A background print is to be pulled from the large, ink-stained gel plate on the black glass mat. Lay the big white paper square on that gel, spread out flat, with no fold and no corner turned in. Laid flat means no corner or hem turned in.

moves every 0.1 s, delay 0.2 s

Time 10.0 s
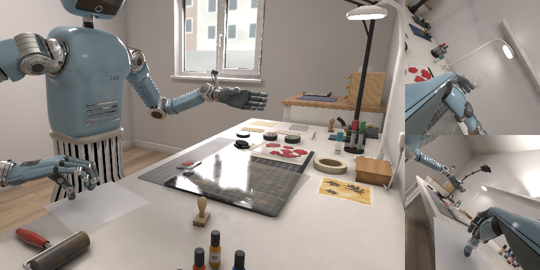C515 R418583416549586514583450525041t516560627i525617627m506618627r489618622l473621606e310527427 L543529511492486401402485510108t516477626i525345627m507345627r489344622l472344603e445557589

R460504494504506485500
R461505494504506485500
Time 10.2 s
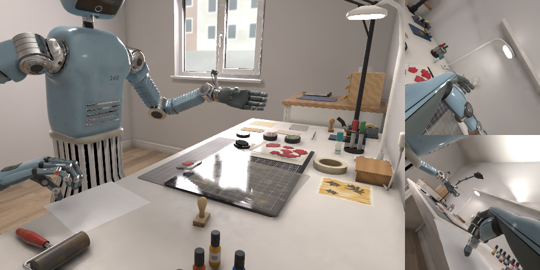C515 R410583415559579513577439520041t516560627i525617627m506618627r489618622l473621606e307531437 L543529510492486401402485510108t516477626i525345627m507345627r489344622l472344603e445557589

R465510494504505484500
R475520496504503483500
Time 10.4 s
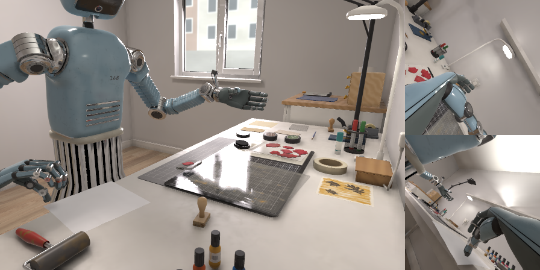C515 R401583413569571512570430515041t516560627i525617627m506618627r489618622l473621606e307535444 L543529510492486401402485510108t516477626i525345627m507345627r489344622l472344603e445557589

R486528498503501482500
R498532499503500482500
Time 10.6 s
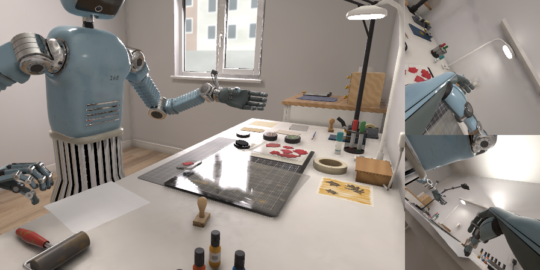C515 R394584412578562511561422510041t516560627i525617627m506618627r489618622l473621606e309539447 L543529511492486401402485510108t516477626i525345627m507345627r489344622l472344603e445557589

R509528501502499485500
R523516503501499492500
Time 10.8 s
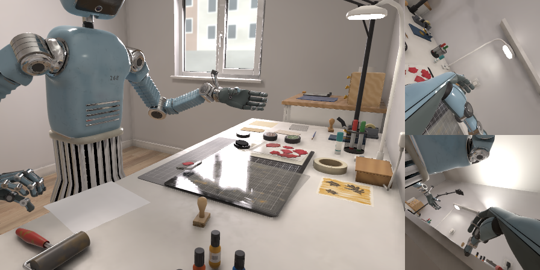C515 R390590411586550511550413507041t516560627i525617627m506618627r489618622l473621606e316548446 L543529511492486401402485510108t516477626i525345627m507345627r489344622l472344603e445557589

R529502504
R522492503
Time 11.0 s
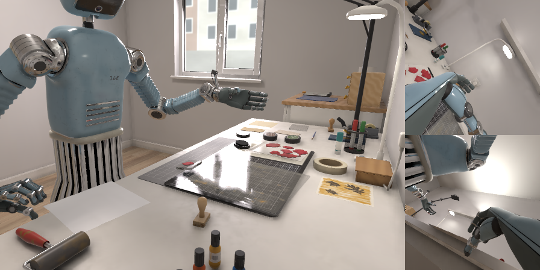C515 R392595412591539512538408506041t516560627i525617627m506618627r489618622l473621606e326557443 L543529511492486401402485510108t516477626i525345627m507345627r489344622l472344603e445557589

R510488502
R503492500
